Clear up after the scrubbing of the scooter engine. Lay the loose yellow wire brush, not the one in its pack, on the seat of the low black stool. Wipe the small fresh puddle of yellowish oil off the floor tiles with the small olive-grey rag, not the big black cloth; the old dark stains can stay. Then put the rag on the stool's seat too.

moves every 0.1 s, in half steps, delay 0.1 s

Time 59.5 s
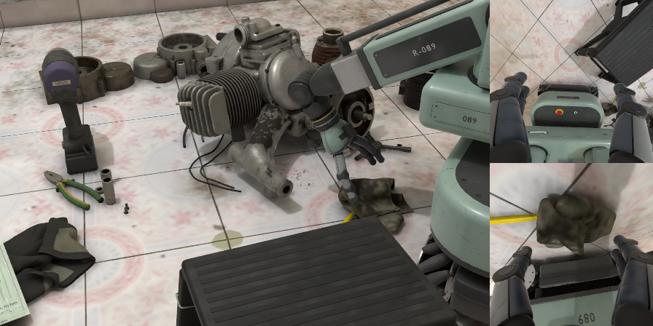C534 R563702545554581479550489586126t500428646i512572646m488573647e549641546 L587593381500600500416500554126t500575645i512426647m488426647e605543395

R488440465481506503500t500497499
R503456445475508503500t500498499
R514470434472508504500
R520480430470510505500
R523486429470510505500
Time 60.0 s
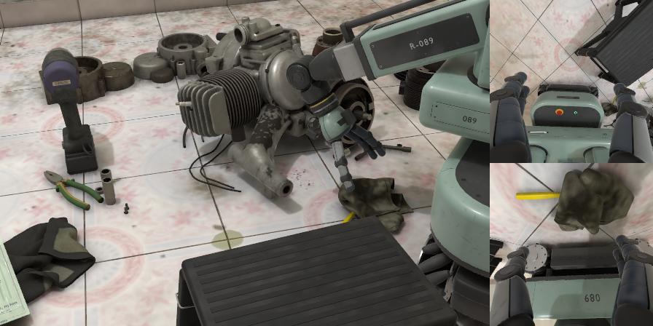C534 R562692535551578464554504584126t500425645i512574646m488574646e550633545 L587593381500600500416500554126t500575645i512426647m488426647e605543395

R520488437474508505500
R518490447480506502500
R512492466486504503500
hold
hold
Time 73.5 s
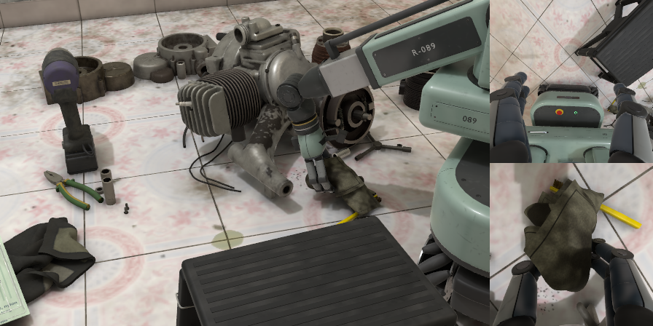C534 R545709553533594490470500405013t500487643i512519646m488515645e543640548 L587593381500600500416500554126t500575645i512426647m488426647e605543395

R492370503499492502500i500478491
R488364504498488504500t500522489m500482492
R477364503498484504500i500477491m500482492
R464366503498478506500
R448372500498472506500
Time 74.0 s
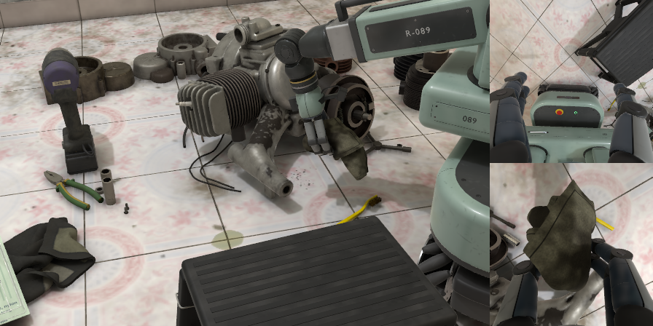C534 R541683554531595492478499402012t500487643i512519646m488514645e543618547 L587593381500600500416500554126t500575645i512426647m488426647e605543395

R431382495499466508500
R411400491498460510500m500482492
R394418484498456510500
R381442479498454510500
R372464475501452509500m500482492
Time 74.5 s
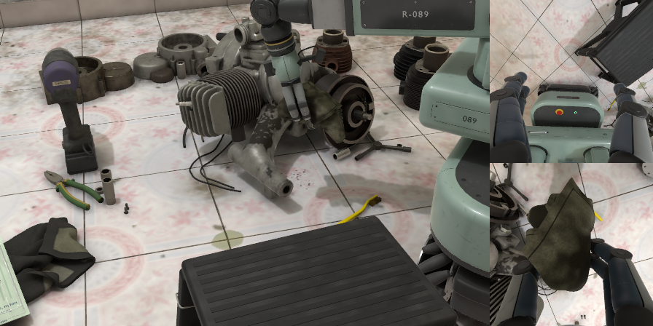C534 R523663553526596499505498400012t500487643i512518646m488513645e530602543 L587593381500600500416500554126t500575645i512426647m488426647e605543395

R368486474501452509500
R367506471501452509500
R369522472501454507500t500523488
R371538471503454508500
R376552470504456506500
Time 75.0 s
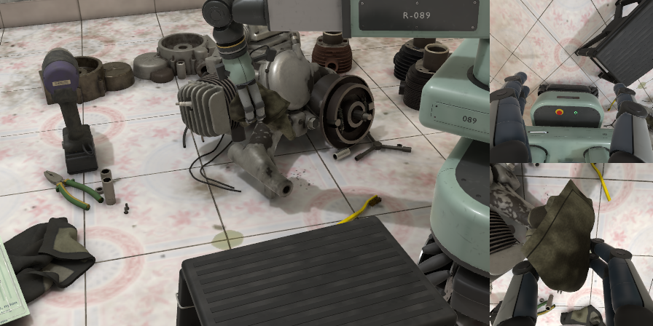C534 R499664548521597507533499406012t500487643i512518646m488513645e512601538 L587593381500600500416500554126t500575645i512426647m488426647e605543395

R381564473504458506500
R393578476502462505500
R405592478502466505500
R425606478502474505500
R443616476500482504500
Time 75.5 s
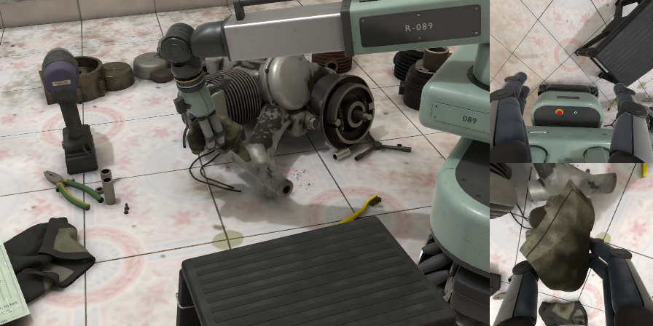C534 R474682543515598514558503419011t500487643i512518646m488512645e489617530 L587593381500600500416500554126t500575645i512426647m488426647e605543395

R455620468498490506500
R457618458495494507500
R454614449494498510500
R450608443492498514500
R446594437490498520500
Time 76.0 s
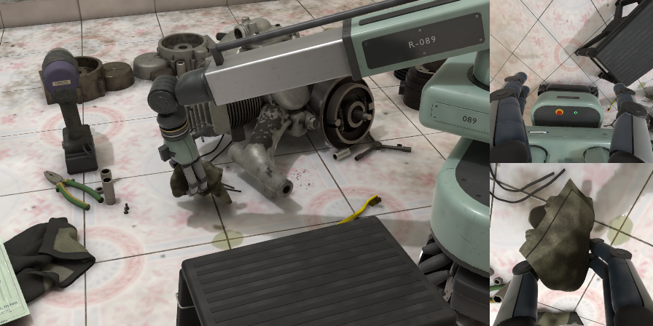C534 R465704536511599512561503421011t500487643i512518646m488512645e483634526 L587593381500600500416500554126t500575645i512426647m488426647e605543395

R443572433488498523500
R445550434487498527500
R449532440487498527500
R458522450490498524500
R467514460492498520500
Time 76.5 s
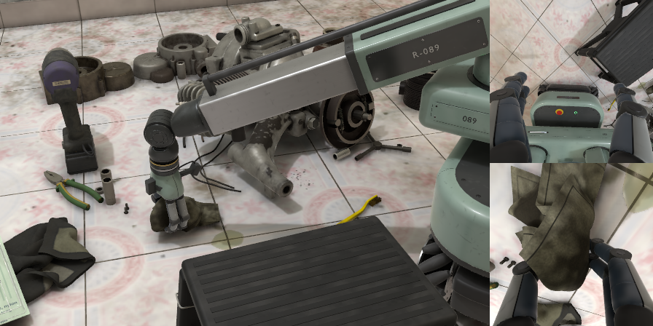C534 R453718522493600504561507421011t500487643i512517646m488512645e480647518 L587593381500600500416500554126t500575645i512426647m488426647e605543395

R477508471494498515500
hold
hold
hold
hold
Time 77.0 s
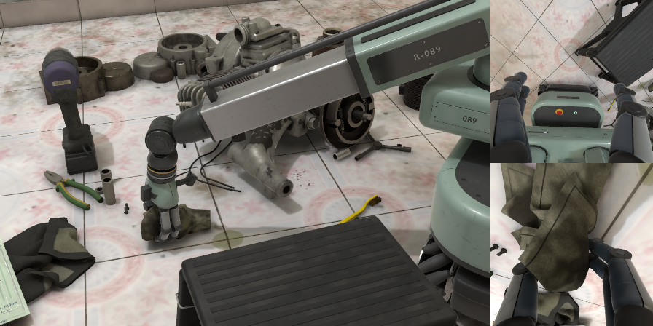C534 R450719519487599501561509421011t500487643i512517646m488512645e481648516 L587593381500600500416500554126t500575645i512426647m488426647e605543395

hold
Rt500518491i500483493m500488494
R500498500t500500499i500499499m500504500
R500496500t500481502i500516501m500520502
Rt500476502i500520501m500524501
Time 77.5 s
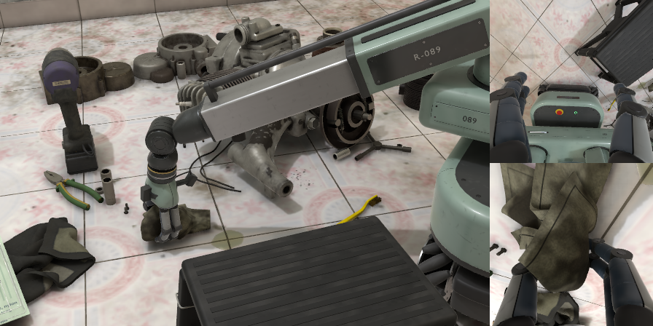C534 R450719518487599501561509421017t500484644i512520646m488516645e481648516 L587593381500600500416500554126t500575645i512426647m488426647e605543395

Rt500476501i500519500m500523500
R501492503t500484500m500511500
R501482503t500495500i500504500
R500470500t500501500i500499500m500499500
R500452500497502501500t500506500i500496500m500496500
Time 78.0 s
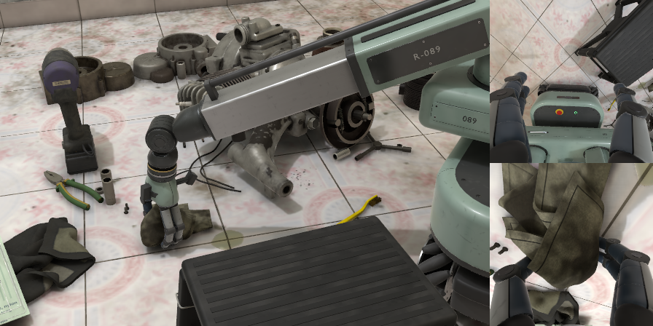C534 R450717519487599501561509421064t500458645i512540647m488539647e481646516 L587593381500600500416500554126t500575645i512426647m488426647e605543395

R502436501497504503500t500508500i500494500m500494500
R503432503489510506500t500499501i500502501m500502501
R504434506483516510500t500483501i500517501m500517501
R504448506478522512500t500476500i500526500m500526500
R504458506475522513500t500479499i500521499m500522499
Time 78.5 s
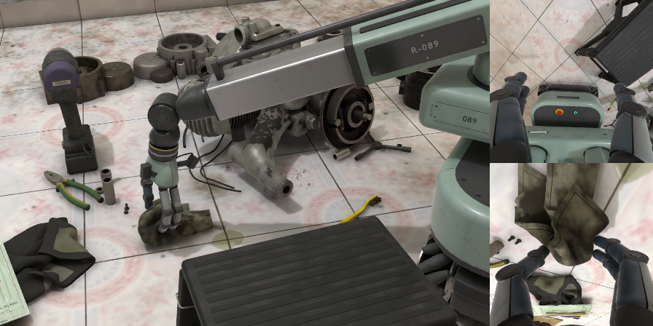C534 R450705519482598494554505416085t500449647i512551648m488550648e485636520 L587593381500600500416500554126t500575645i512426647m488426647e605543395

R504468506476522512500t500486499
R505476504478522511500i500505499
R503484503480542502500
R502490501476566495500t500500499
R500496500471596486500
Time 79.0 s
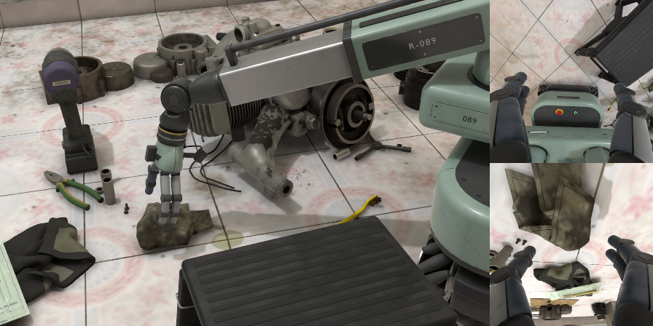C534 R451700520475596485537495407110t500435646i512563647m488562647e490634525 L587593381500600500416500554126t500575645i512426647m488426647e605543395

R500498500466618482500
R500498500465630479500
R502498501464634477500t500500501
R502498501462636476500
R500498500462638476500
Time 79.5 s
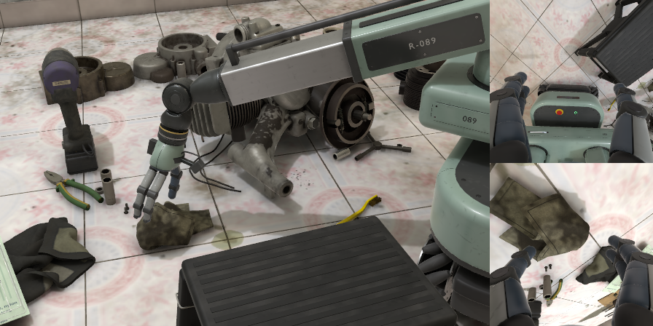C534 R451700520474595484455473415110t500436645i512563647m488562647e490634525 L587593381500600500416500554126t500575645i512426647m488426647e605543395

R500498500462638476500
R500498500462638476500
R500496500463632478500
R500496500465620479500
R501500503466590488500
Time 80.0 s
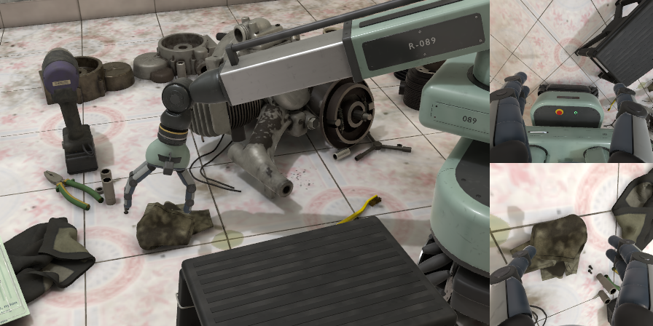C534 R451700520474595484404473497110t500436646i512563647m488562647e490634526 L587593381500600500416500554126t500575645i512426647m488426647e605543395

R505504504467558497500
R506506507465536505500
R506506507463528511500
R505508509461524512500
R507510509461524512500
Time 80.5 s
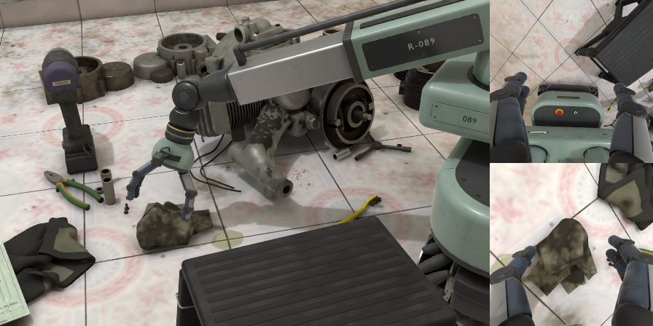C534 R452702520465589470411480541109t500436646i512563647m488562647e496638533 L587593381500600500416500554126t500575645i512426647m488426647e605543395

R507510509459522511500
R507508509458522508500
R507508509458520508500
R505508509458518507500
R506508507463516506500
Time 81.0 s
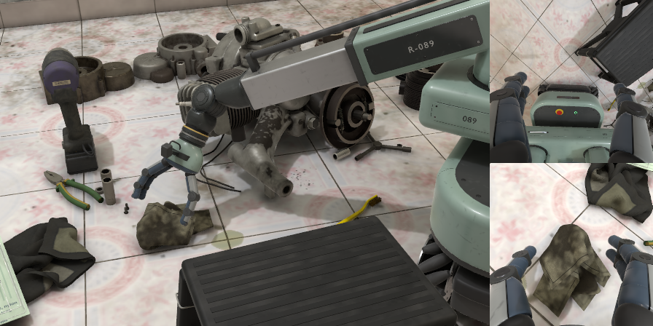C534 R453704522455576453419488558109t500436646i512563647m488562647e501645542 L587593381500600500416500554126t500575645i512426647m488426647e605543395

R503506508465514505500
R504506506471512503500
R502504505475510503500
hold
hold
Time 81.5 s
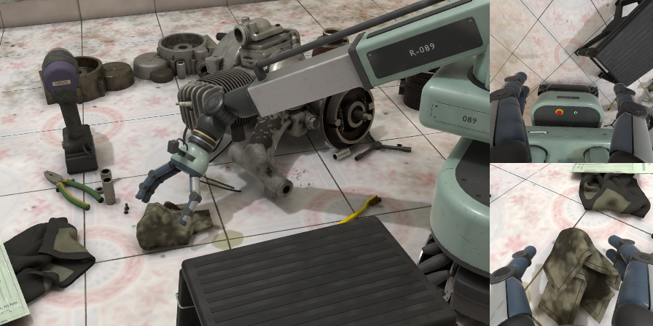C534 R453705523448562442425500567109t500436646i512563647m488562647e506655550 L587593381500600500416500554126t500575645i512426647m488426647e605543395

hold
hold
hold
R497510497504498502500t500489499i500510500m500510500
R493524495505496504500
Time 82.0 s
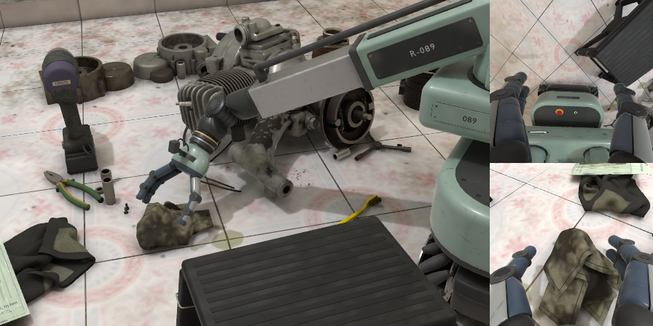C534 R453705523447562442426500567115t500433646i512566647m488565647e506656550 L587593381500600500416500554126t500575645i512426647m488426647e605543395

R490542492507494505500t500492500i500508500m500509500
R490554494507494505500t500497500
R493556495m500501500
R497552497504498502500
R499542497
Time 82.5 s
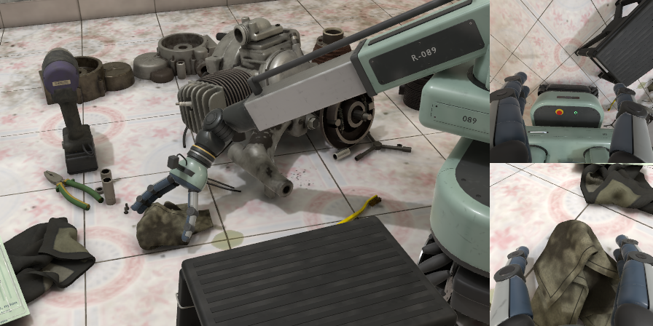C534 R451715521448563442424496564126t500425645i512574647m488574647e504662549 L587593381500600500416500554126t500575645i512426647m488426647e605543395

R501532498
R500520500
hold
hold
hold
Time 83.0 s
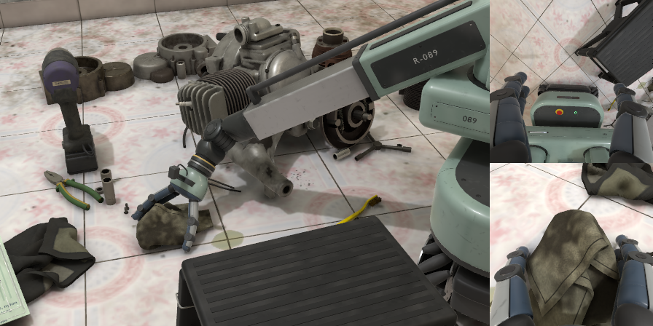C534 R451720521447563443423494564126t500424645i512574647m488574647e503668549 L587593381500600500416500554126t500575645i512426647m488426647e605543395

Rt500506500i500494500m500494500
Rt500513500i500488500m500488500
Rt500512500i500489500m500487500
Rt500510500i500489500m500486501
Rt500507500i500489500m500486501
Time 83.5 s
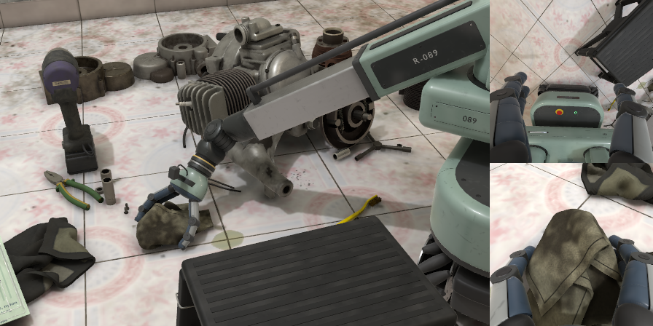C534 R451720521447563443424494564110t500437646i512562647m488566646e503668549 L587593381500600500416500554126t500575645i512426647m488426647e605543395

R501500498t500505500i500489500m500486501
Rt500505500i500489500m500486501
Rt500505500i500489500m500486501
Rt500507500i500489500m500486501
Rt500508500i500489500m500487501
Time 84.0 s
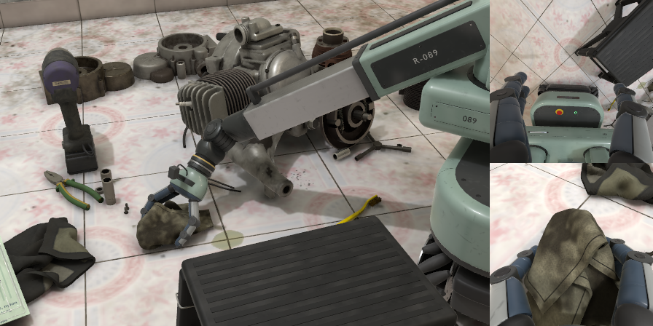C534 R451720521447563443424494564086t500446646i512545647m488552646e503668549 L587593381500600500416500554126t500575645i512426647m488426647e605543395

Rt500508500i500489500m500487501
Rt500508500i500495500m500488500
Rt500508500i500496500m500488500
Rt500508500m500490500
Rt500509500m500495500
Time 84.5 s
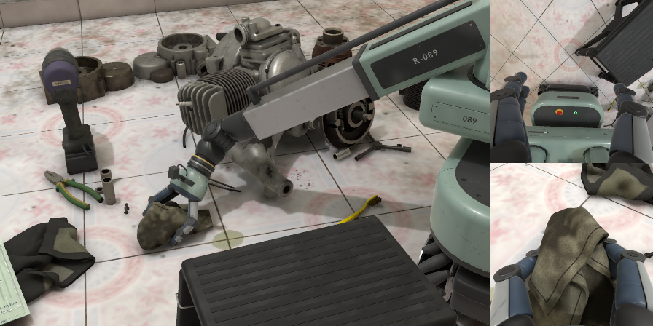C534 R451720521447563443424494564063t500458646i512535647m488541647e503668549 L587593381500600500416500554126t500575645i512426647m488426647e605543395

Rt500505500m500495500
Rt500504500
hold
hold
hold
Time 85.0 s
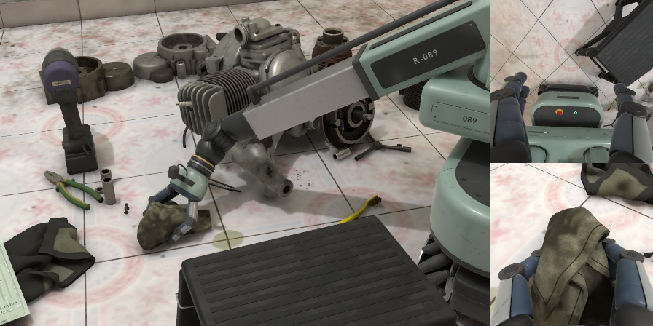C534 R451720521447563443424494564056t500465646i512534647m488541647e503668549 L587593381500600500416500554126t500575645i512426647m488426647e605543395

Rt500506499i500495499
Rt500516496i500487497m500488498
Rt500525492i500481495m500480496
R503504499t500527490i500478494m500474495
R503506499t500521492i500481495m500474495
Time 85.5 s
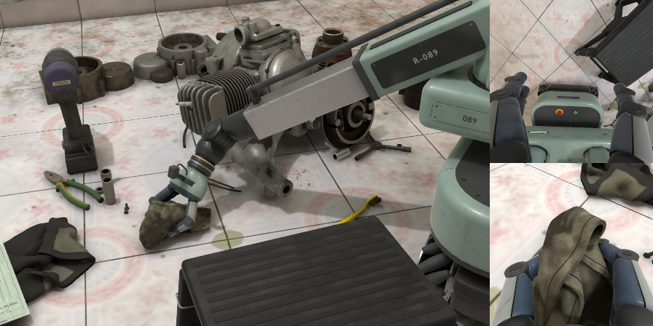C534 R451719522447563443424494564023t500485641i512519644m488531645e503668549 L587593381500600500416500554126t500575645i512426647m488426647e605543395

Rt500517493i500483495m500478495
R503508497t500517493i500483495m500479495
R504508495499498497500t500517493i500483495
Rt500517492i500482494m500480495
Rt500518492m500479495
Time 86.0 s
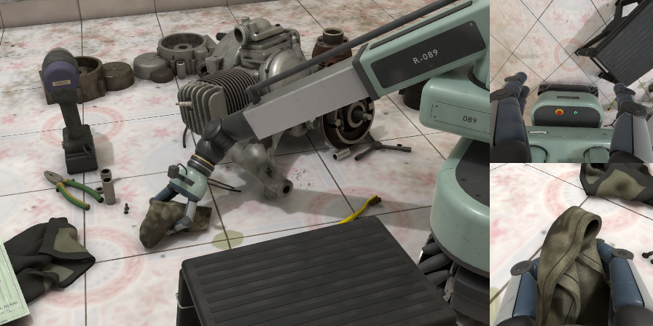C534 R451719522447563443424493564018t500487642i512517645m488527645e503668549 L587593381500600500416500554126t500575645i512426647m488426647e605543395

Ri500481493
R504508495t500518491
Rt500519491m500478494
R504498495
R506482496i500480493
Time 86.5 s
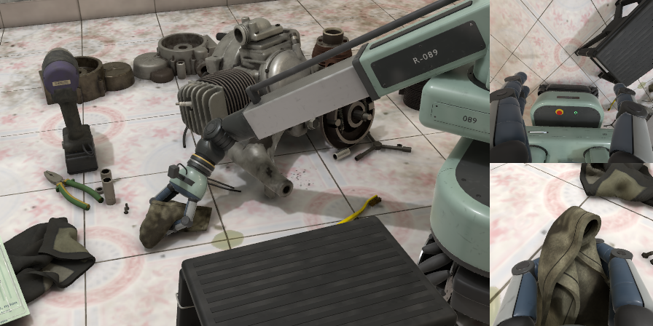C534 R451719522447563443424493564017t500488642i512517645m488526645e503668549 L587593381500600500416500554126t500575645i512426647m488426647e605543395

R506456496t500519490m500478494
R505426498t500518491i500481493m500482494
R512400498502498496500t500520490i500481492m500481494
R522384498503498493500t500521489i500479492m500480493
R538374498505496487500
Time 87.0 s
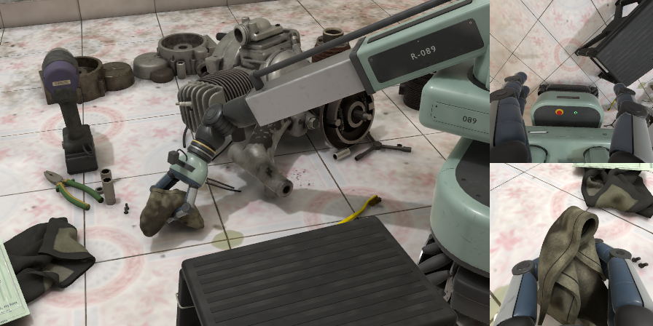C534 R452708521449564443423495564016t500487643i512516645m488523645e504659548 L587593381500600500416500554126t500575645i512426647m488426647e605543395

R554374496507494483500
R571382495508494480500t500522489
R587392495508492475500
R601404496510492472500
R611416498510492470500t500523488m500480493
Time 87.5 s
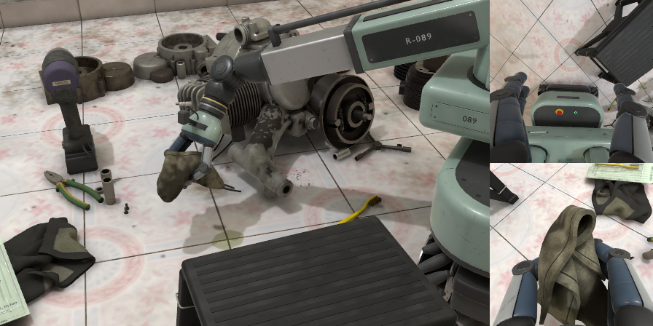C534 R466684520460573444421502561016t500486644i512515645m488522645e511634546 L587593381500600500416500554126t500575645i512426647m488426647e605543395

R618430501511490468500
R624440504512490466500
R627452507512488461500
R630462510510488459500
R630476515509486456500i500481492
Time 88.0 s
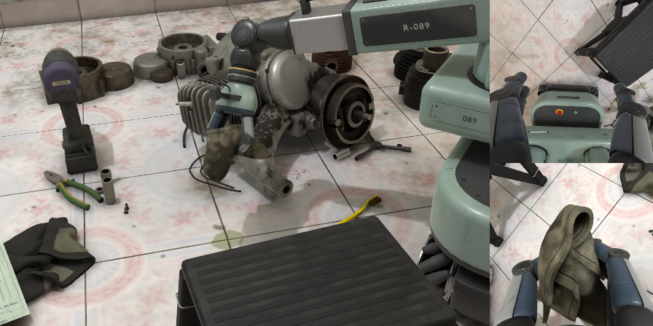C534 R493671521484585449419518556015t500485644i512514645m488521645e526614542 L587593381500600500416500554126t500575645i512426647m488426647e605543395

R632488520508486456500t500525487
R631500524508486454500
R629512527506486453500
R626526530507486451500
R624536534506484453500
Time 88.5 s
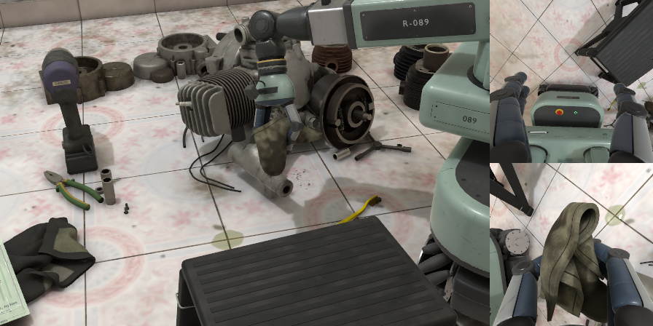C534 R518671525512588453422537551015t500484645i512513644m488520645e533611543 L587593381500600500416500554126t500575645i512426647m488426647e605543395

R622544535508486456500m500482494
R621550537509486458500
R620554534510488461500
R621556532510488465500
R617556531510488470500
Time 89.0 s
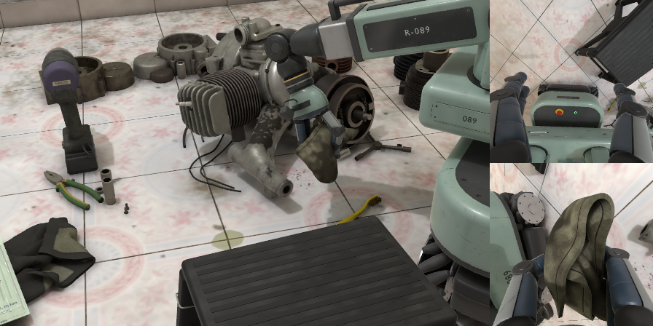C534 R544680532540583460431556547014t500484645i512512643m488518645e539620545 L587593381500600500416500554126t500575645i512426647m488426647e605543395

R612554527512490477500
R601550522513492484500
R589546515513492490500
R569542511511494494500
R547540506
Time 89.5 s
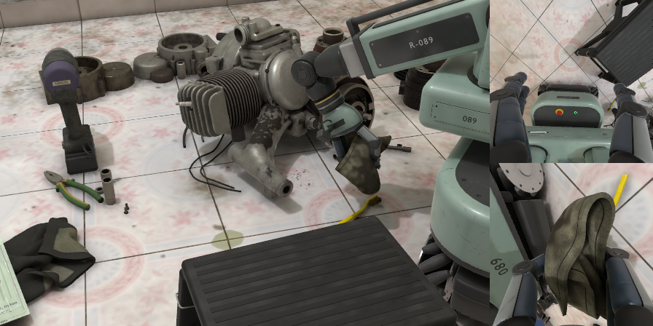C534 R565691537552580470436560548014t500483645i512511643m488518645e551630544 L587593381500600500416500554126t500575645i512426647m488426647e605543395

R529532503505498498500
hold
R506508500
hold
hold
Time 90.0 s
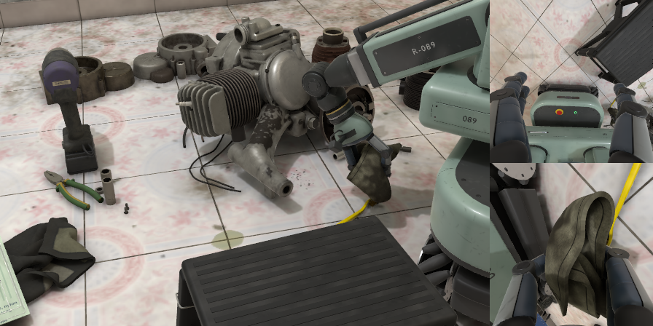C534 R570696537553580473436559548014t500484645i512511643m488518645e556634543 L587593381500600500416500554126t500575645i512426647m488426647e605543395

hold
hold
R493516501
R488536504
R479552509502500501500
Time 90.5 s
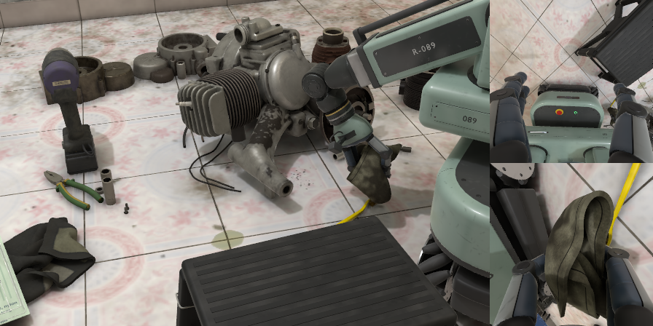C534 R570699538553580473436560548014t500484645i512511643m488518645e555636543 L587593381500600500416500554126t500575645i512426647m488426647e605543395

R473558513
R465556518501502503500
R460550524501502503500
R460540524
R466532520502500501500
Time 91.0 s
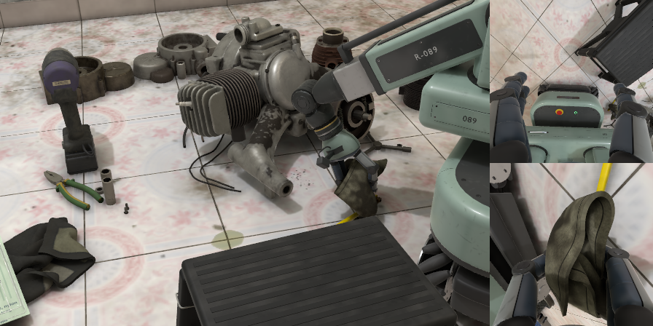C534 R563710541552581473435558549014t500484645i512511643m488518645e549646547 L587593381500600500416500554126t500575645i512426647m488426647e605543395

R478520512
hold
R497502503
hold
hold
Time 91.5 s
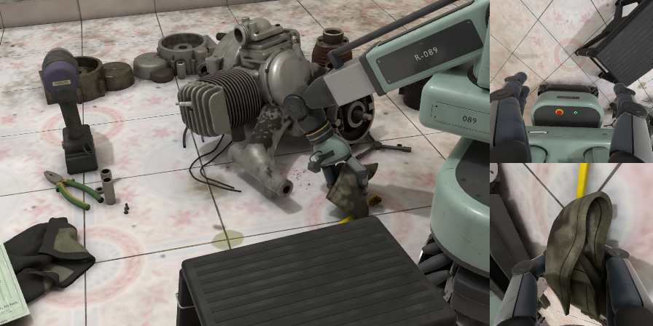C534 R560713543552581473435558549014t500484645i512511643m488518645e546649548 L587593381500600500416500554126t500575645i512426647m488426647e605543395

hold
R497500503
R491504505
R485508509
R483510510
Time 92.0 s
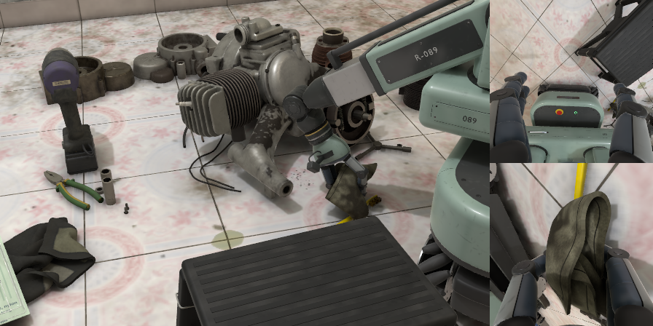C534 R559713544552581473435558549014t500484645i512511643m488518645e545649549 L587593381500600500416500554126t500575645i512426647m488426647e605543395

R482512512
R482512512
hold
hold
R497500501
